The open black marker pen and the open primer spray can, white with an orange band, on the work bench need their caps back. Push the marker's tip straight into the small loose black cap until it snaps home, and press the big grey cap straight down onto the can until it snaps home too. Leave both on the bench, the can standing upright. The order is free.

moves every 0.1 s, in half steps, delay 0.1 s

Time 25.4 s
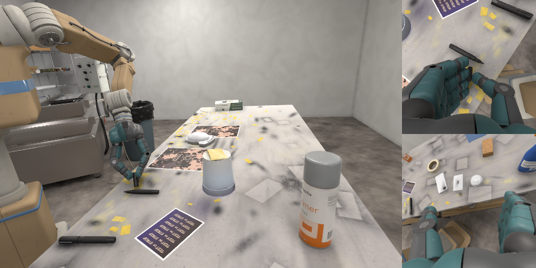C518 R351543236566575499462531413156t500404681i543593684m514593684r486593684l457593684e266519303 L434584419518588455407500463005t500521680i543489683m514489683r486489683l457489683e408485519

Lt500502500i500498500m500498500r500498500l500498500
Lt500503500i500497500m500497500r500497500l500497500
Lt500503500i500496500m500496500r500496500l500496500
Lt500509500i500488500m500487500r500488500l500488500
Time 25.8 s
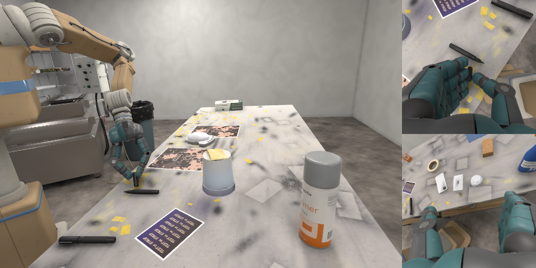C518 R351543236566575499462531413156t500404681i543593684m514593684r486593684l457593684e266519303 L434584419518588455407500463010t500523680i543487683m514487683r486487683l457487683e408485519

Li500487500m500487500r500487500l500487500
Lt500506500
Lt500502500
hold
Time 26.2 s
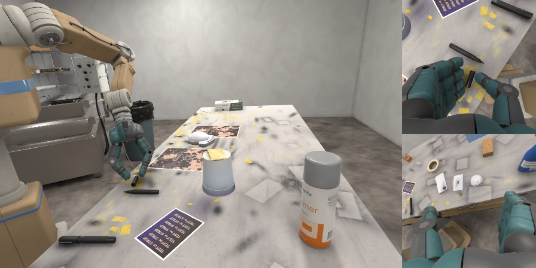C518 R351543236566575499462531413156t500404681i543593684m514593684r486593684l457593684e266519303 L434584419518588455407500463029t500530680i543475683m514475683r486475683l457475683e408485519

hold
L500498502
hold
L500498500
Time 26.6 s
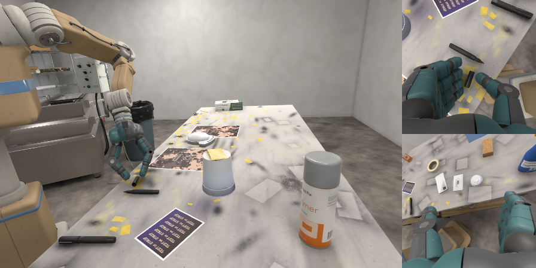C518 R351543236566575499462531413156t500404681i543593684m514593684r486593684l457593684e266519303 L434584419518588455407500463030t500530680i543474683m514474683r486474683l457474683e408485519

hold
hold
hold
L498496502506504499500
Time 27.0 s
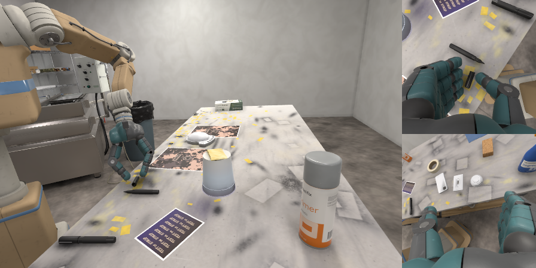C518 R351543236566575499462531413156t500404681i543593684m514593684r486593684l457593684e266519303 L435584419518588455407500463030t500530680i543474683m514474683r486474683l457474683e408485518

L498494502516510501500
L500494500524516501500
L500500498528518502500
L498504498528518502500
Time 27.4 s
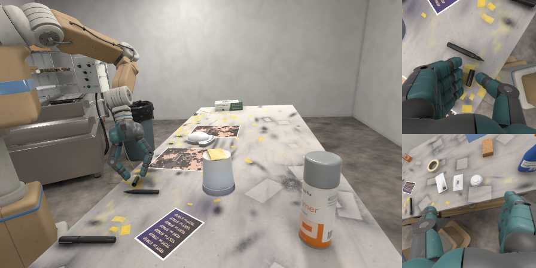C518 R351543236566575498462531413156t500404681i543593684m514593684r486593684l457593684e266519303 L435584419513594468404504472030t500530680i543474683m514474683r486474683l457474683e414489515

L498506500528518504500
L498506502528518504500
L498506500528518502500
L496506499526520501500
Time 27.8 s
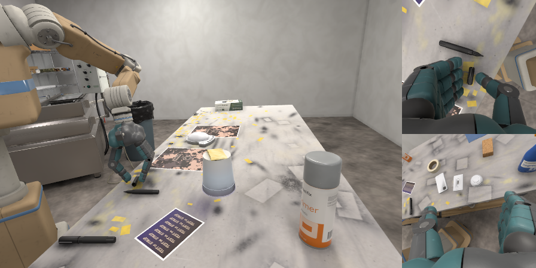C518 R351543236566575498462531413156t500404681i543593684m514593684r486593684l457593684e265519304 L435586419508599489401506489030t500530680i543474683m514474683r486474683l457474683e414505507

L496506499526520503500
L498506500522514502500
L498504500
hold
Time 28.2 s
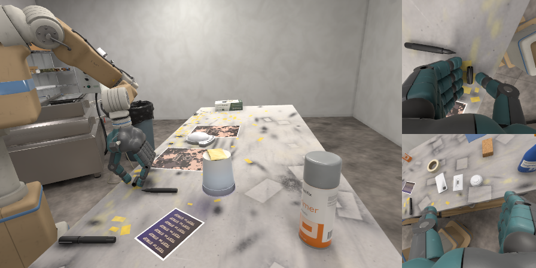C518 R351543236566575498462531413156t500404681i543593684m514593684r486593684l457593684e265519304 L434588418505600500400505498030t500530680i543474683m514474683r486474683l457474683e410519499

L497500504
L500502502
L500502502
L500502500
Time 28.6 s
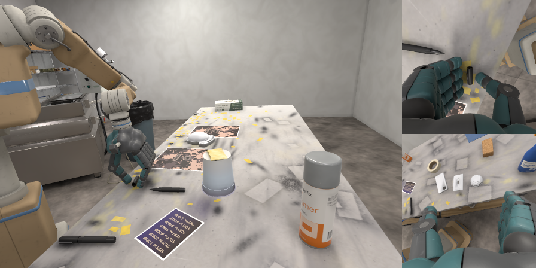C518 R351543236566575498462531413156t500404681i543593684m514593684r486593684l457593684e265519304 L434588419505600500400505498030t500530680i543474683m514474683r486474683l457474683e409520498

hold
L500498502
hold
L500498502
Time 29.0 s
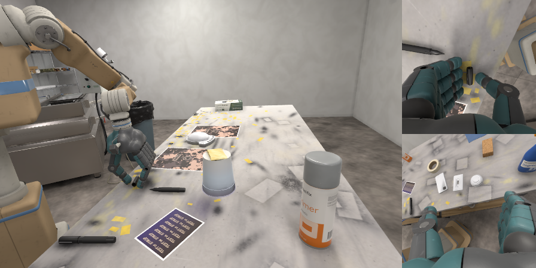C518 R351543236566575499462531413156t500404681i543593684m514593684r486593684l457593684e266519304 L434589419505600500400505498030t500529680i543474683m514474683r486474683l457474683e409519498

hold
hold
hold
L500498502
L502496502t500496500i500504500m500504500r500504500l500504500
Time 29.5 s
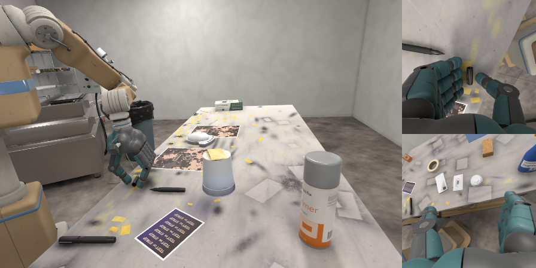C518 R351543236566575499462531413156t500404681i543593684m514593684r486593684l457593684e266519304 L434589419505600500400505498030t500529680i543474683m514474683r486474683l457474683e410519498

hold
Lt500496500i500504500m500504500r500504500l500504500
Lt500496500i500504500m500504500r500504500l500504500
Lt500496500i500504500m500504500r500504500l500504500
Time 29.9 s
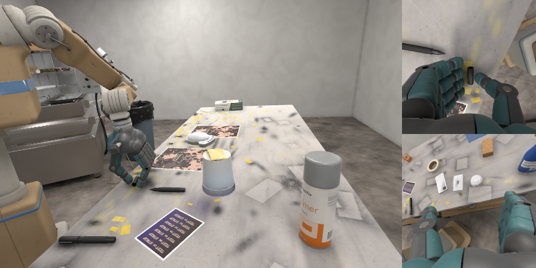C518 R351543236566575499462531413156t500404681i543593684m514593684r486593684l457593684e265519304 L435588419506600500400506498022t500526680i543478683m514478683r486478683l457478683e410519498

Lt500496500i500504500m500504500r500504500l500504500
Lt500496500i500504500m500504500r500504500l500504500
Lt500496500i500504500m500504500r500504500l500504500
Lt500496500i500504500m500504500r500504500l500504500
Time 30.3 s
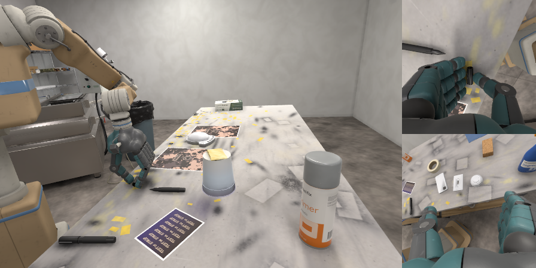C518 R351543236566575499462531413156t500404681i543593684m514593684r486593684l457593684e265519304 L435588419506600500400506498014t500522680i543482683m514482683r486482683l457482683e410519498

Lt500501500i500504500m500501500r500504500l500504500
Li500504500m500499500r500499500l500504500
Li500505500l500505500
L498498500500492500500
